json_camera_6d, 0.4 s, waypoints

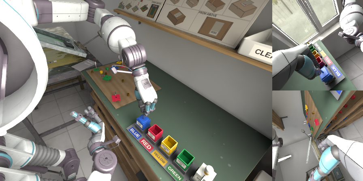R -242 99 640, -69 -72 7, 9 2 100, 119, tips 21 -14 152, 30 130 154, 6 130 154. L 38 94 644, 0 76 65, -56 -54 63, 0, tips 21 -47 153, 24 -69 155, 9 -55 78. Base. Camera 1395, 3 -77 -63
{"right": {"position": [-0.242, 0.099, 0.640], "rotation": [0.721, -0.691, -0.050, 0.087, 0.018, 0.996], "gripper": 0.119, "thumb": [0.021, -0.014, 0.152], "index": [0.030, 0.130, 0.154], "middle": [0.006, 0.130, 0.154]}, "left": {"position": [0.038, 0.094, 0.644], "rotation": [-0.828, 0.363, -0.427, -0.560, -0.535, 0.632], "gripper": 0.000, "thumb": [0.021, -0.047, 0.153], "index": [0.024, -0.069, 0.155], "middle": [0.009, -0.055, 0.078]}, "base": [0.000, 0.000, 0.000]}

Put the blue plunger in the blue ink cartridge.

{"right": {"position": [-0.242, 0.099, 0.640], "rotation": [0.722, -0.690, -0.050, 0.086, 0.018, 0.996], "gripper": 0.119, "thumb": [0.021, -0.014, 0.152], "index": [0.030, 0.130, 0.154], "middle": [0.006, 0.130, 0.155]}, "left": {"position": [0.038, 0.096, 0.648], "rotation": [-0.828, 0.354, -0.435, -0.561, -0.523, 0.642], "gripper": 0.000, "thumb": [0.023, -0.055, 0.151], "index": [0.026, -0.060, 0.152], "middle": [0.009, -0.055, 0.078]}, "base": [0.000, 0.000, 0.000]}
